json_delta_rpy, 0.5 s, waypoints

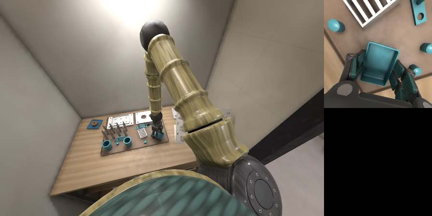R 567 -321 26, 0 0 -100, 48 -88 0, 67. Base. Head -36 43. Camera 118 -49 827, 59 -42 -68, -58 -81 0

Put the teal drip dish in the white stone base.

{"arm": {"position": {"x": 23.6, "y": -18.5, "z": 56.1}, "rotation": {"roll": -0.2, "pitch": 0.0, "yaw": 1.5}, "grip": 0.55}, "head": {"pan": 0.1, "tilt": 0.0}}
